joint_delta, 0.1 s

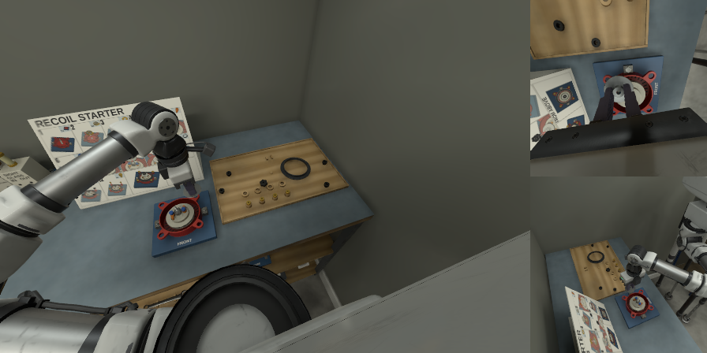R joints -74 97 79 124 78 94 32, 624 74 133, 1 -1 -100, -99 -13 -1, 19. Torso joints 644. Base. Camera 243 -25 571, 61 -21 -76, -32 -95 0

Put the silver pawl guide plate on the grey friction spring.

R435491495510502510554489 B500500500
